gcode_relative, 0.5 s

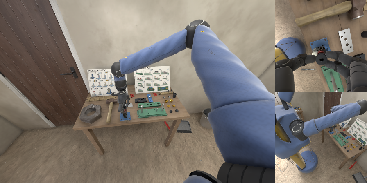R 667 -40 911, 1 -1 -100, 87 -49 1, 24, tips 0 -25 158, 15 21 160, -15 22 160. Base. Head -14 38. Camera 141 -25 1498, 76 -19 -62, -24 -97 0

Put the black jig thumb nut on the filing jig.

G91 G1 X0.2 Y0.7 Z-1.5 A0.0 B0.0 C0.0 S9.7
